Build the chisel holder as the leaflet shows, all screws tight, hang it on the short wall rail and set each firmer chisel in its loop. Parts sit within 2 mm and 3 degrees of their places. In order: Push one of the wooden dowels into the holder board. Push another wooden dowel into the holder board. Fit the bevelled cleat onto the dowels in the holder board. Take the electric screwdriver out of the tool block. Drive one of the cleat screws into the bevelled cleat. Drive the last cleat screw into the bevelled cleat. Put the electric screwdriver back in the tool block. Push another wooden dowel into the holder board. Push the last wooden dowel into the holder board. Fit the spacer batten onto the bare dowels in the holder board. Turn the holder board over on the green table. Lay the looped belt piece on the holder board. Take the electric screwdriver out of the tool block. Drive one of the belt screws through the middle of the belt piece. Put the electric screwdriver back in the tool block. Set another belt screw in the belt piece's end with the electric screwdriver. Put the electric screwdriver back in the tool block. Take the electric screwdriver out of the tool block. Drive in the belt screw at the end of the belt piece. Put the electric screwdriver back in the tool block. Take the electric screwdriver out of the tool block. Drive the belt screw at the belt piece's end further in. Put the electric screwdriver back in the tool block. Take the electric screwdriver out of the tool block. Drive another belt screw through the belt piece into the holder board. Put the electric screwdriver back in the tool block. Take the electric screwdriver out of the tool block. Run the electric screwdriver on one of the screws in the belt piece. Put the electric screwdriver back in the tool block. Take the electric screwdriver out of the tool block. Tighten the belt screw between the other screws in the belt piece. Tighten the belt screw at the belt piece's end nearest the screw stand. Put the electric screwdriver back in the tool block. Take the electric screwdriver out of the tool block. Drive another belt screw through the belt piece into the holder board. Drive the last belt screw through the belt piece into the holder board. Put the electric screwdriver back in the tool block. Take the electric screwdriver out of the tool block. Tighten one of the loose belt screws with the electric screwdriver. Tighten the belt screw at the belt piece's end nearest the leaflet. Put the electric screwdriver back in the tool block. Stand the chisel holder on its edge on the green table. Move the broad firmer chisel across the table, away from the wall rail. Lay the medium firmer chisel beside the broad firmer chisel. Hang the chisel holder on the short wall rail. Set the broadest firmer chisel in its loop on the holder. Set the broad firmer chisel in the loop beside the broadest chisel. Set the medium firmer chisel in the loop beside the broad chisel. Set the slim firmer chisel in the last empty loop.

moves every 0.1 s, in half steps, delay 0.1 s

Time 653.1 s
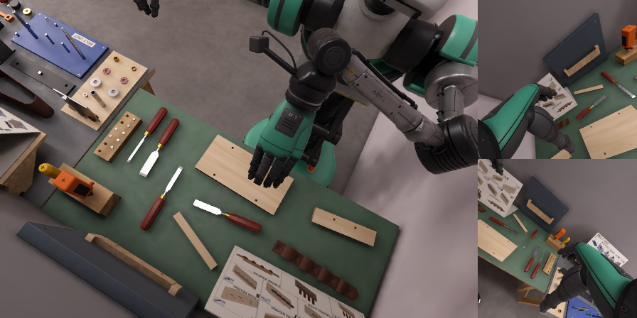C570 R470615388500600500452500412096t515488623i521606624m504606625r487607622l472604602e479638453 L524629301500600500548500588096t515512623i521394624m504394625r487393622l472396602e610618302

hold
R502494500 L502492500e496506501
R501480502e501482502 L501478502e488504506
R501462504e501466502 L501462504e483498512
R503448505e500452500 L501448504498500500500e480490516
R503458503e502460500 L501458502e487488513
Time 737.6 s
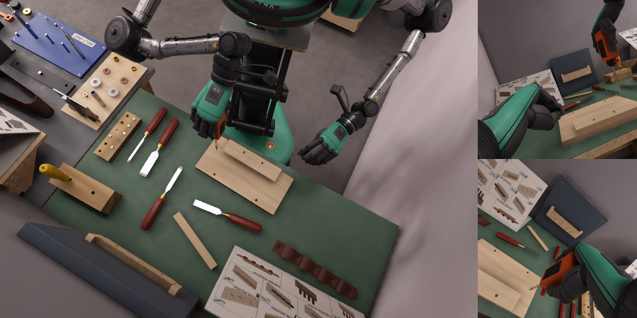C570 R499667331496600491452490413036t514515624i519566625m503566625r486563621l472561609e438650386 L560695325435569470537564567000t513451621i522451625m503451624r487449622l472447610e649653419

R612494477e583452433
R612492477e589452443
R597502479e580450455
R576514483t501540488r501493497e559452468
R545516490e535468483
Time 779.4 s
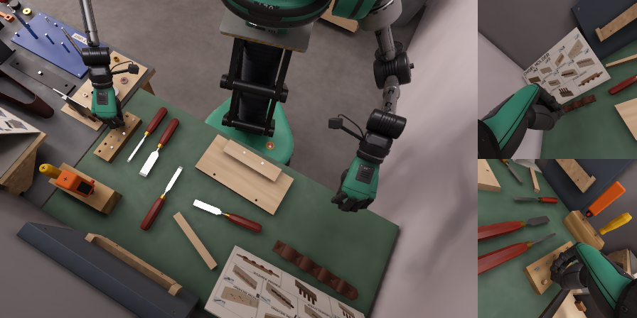C570 R412716360500600500498500400000t515541625i524555626m506554625r490540564l478540557e407620453 L575675286492597476532526591000t513451621i522451625m503451624r487449622l472447610e627672384

R501474502
R500462500
R500460500
R500472500
hold
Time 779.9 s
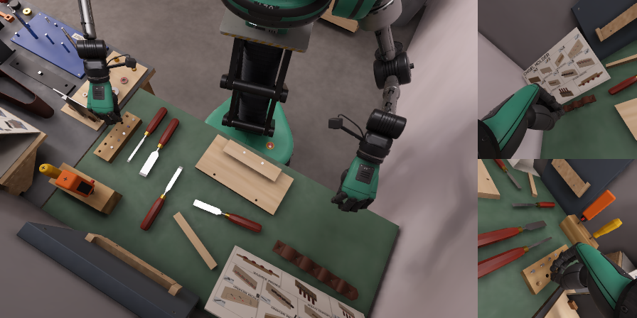C570 R413708360500600500498500400000t515541625i524555626m506555625r490540564l478540557e408618457 L575675286492597476532526591000t513451621i522451625m503451624r487449622l472447610e627672384

hold
hold
hold
R537500480
R575500460
R594498448
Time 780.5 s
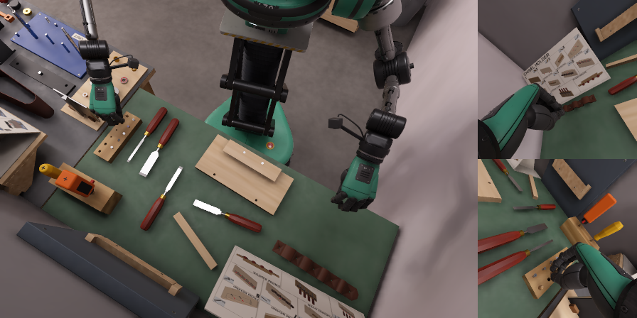C570 R417708358501600500498500400000t515541625i524555626m506555625r490540564l478540557e408618456 L575675286492597476532526591000t513451621i522451625m503451624r487449622l472447610e627672384

R594498448500500502500
R594500448
R594500450e495512417
R593500452
R592498449
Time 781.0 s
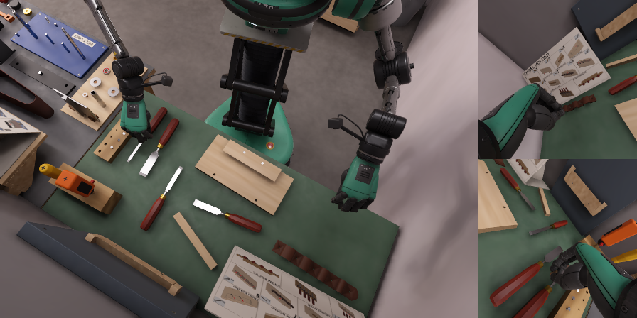C570 R442708344500600500498500400000t515541625i524555626m506555625r490540564l478540557e406622438 L575675286492597476532526591000t513451621i522451625m503451624r487449622l472447610e627672384

R593502452
R592500449
R591500451e528518406
R593498452e534516407
R594496450e542516409
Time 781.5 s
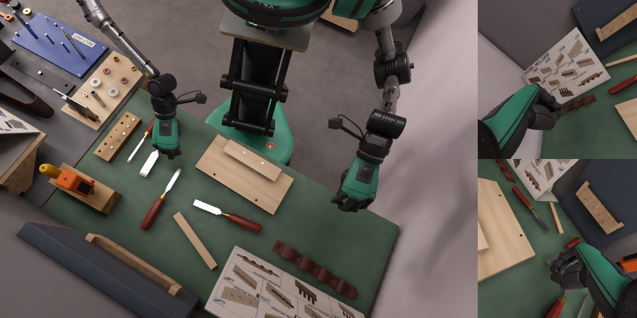C570 R466708331500600500498500400000t515541625i524555626m506555625r490540564l478540557e409627414 L575675286492597476532526591000t513451621i522451625m503451624r487449622l472447610e627672384

R596498450e549518411
R596498450e554518416
R590502455e559520423
R567518466
R540536478
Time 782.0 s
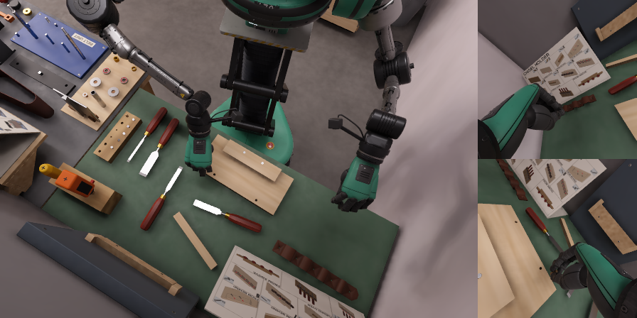C570 R490708318500600500498500400000t515541625i524555626m506555625r490540564l478540557e423631392 L575675286492597476532526591000t513451621i522451625m503451624r487449622l472447610e627672384

R516530491
hold
hold
hold
R500500500
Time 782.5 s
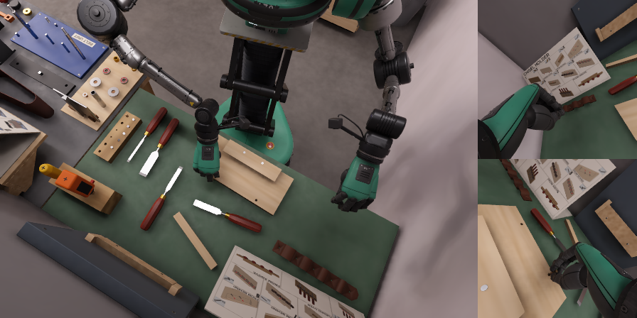C570 R493713316500600500498500400000t515541625i524555626m506555625r490540564l478540557e427635387 L575675286492597476532526591000t513451621i522451625m503451624r487449622l472447610e627672384

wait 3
R500504500
R500508500
R502510500
R502508500
hold
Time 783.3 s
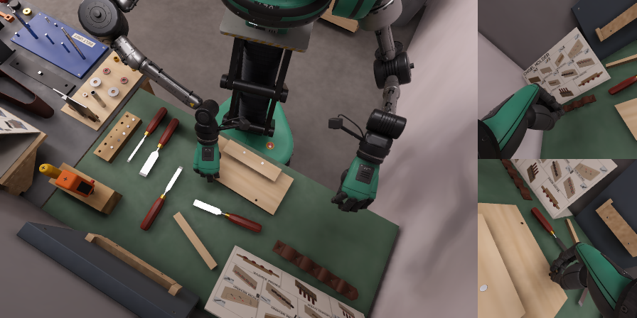C570 R493714316500600500498500400000t515541625i524555626m506555625r490540564l478540557e428636387 L575675286492597476532526591000t513451621i522451625m503451624r487449622l472447610e627672384

hold
R500500502
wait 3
R500504500
R500508500
R500510502
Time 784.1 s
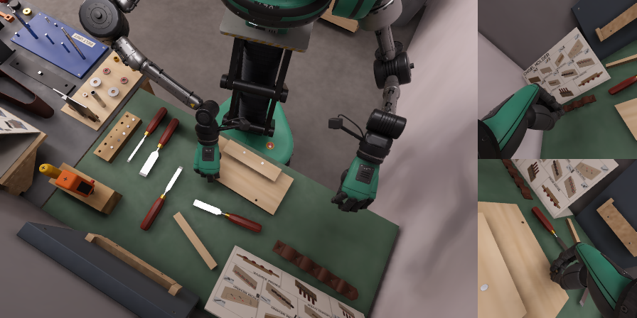C570 R493715316500600500498500400000t515541625i524555626m506555625r490540564l478540557e428637387 L575675286492597476532526591000t513451621i522451625m503451624r487449622l472447610e627672384

R500508502
R500506500
hold
hold
hold
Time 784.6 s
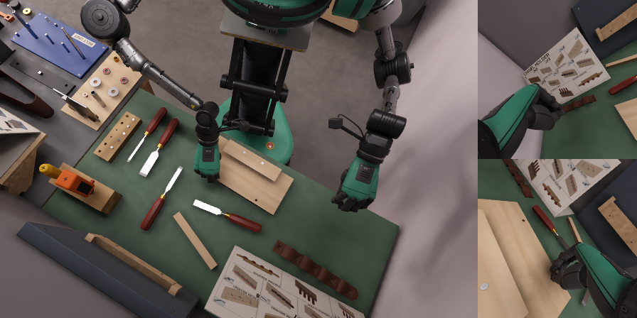C570 R493717316500600500498500400000t515541625i524554625m506554625r490540564l478540557e428637387 L575675286492597476532526591000t513451621i522451625m503451624r487449622l472447610e627672384

hold
Rt500501499i500500499m500501500
Rt500495500i500504500m501505500r500500501l501500501
Rt500490500i501509500m501509500r500500502l500500501
Rt500489500i501510500m500509500l500500502
Rt500492500i500507500m500506500
hold
Rl501499500
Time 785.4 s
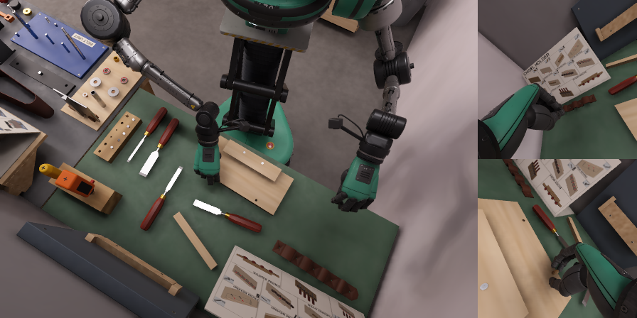C570 R493717316500600500498500400020t515530624i524564625m506564625r490540566l478540559e428638387 L575675286492597476532526591000t513451621i522451625m503451624r487449622l472447610e627672384

hold
hold
hold
R491480512
R484466523
R487476520
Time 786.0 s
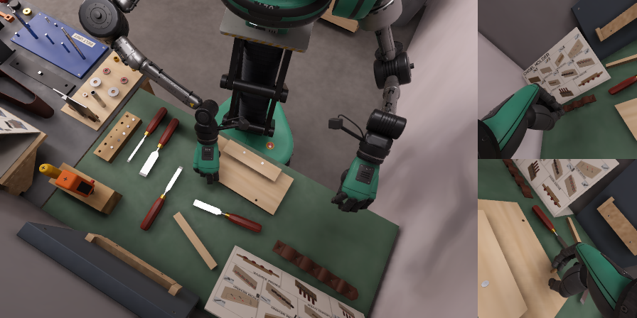C570 R492715318500600500498500400022t515528624i524565625m507565625r490540566l479539559e427637388 L575675286492597476532526591000t513451621i522451625m503451624r487449622l472447610e627672384

R496498509
hold
R500504500
hold
hold
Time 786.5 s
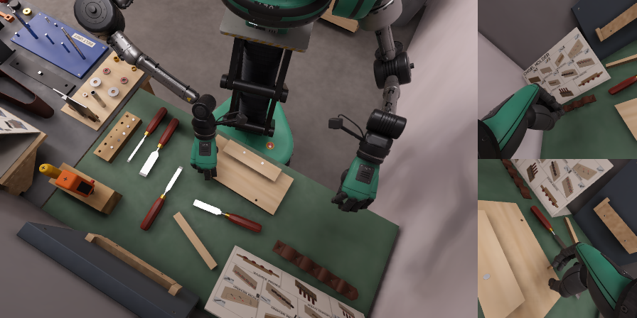C570 R491713319500600499498499400022t515528624i524565625m507565625r490540566l479539559e425636390 L575675286492597476532526591000t513451621i522451625m503451624r487449622l472447610e627672384

hold
R500510502e503498497
R500518502
R500526502i500499501
R499532504i500500501
R499536506
R499540506i500503501
